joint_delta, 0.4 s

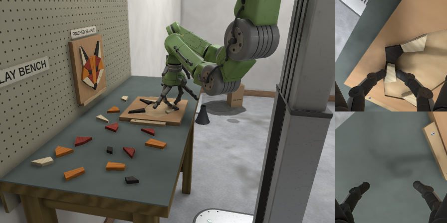R joints 28 -22 49 84 122 145 35, 386 -357 65, 0 0 -100, 50 86 0, 126, tips 18 -96 133, 18 107 125, -18 48 147, -18 -48 147. L joints -51 1 27 80 130 135 39, 343 -131 36, 1 -2 -100, 79 61 0, 126, tips 18 98 133, 18 -105 127, -18 -15 148, -18 16 148. Torso joints 793. Base. Camera 142 895 449, 20 -90 -39, -98 -22 0

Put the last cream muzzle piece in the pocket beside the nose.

Rt500500499i500500500m500500500r500500500 L497498495503506491509500t500500500i500500500m500506498r500494498 B500500500
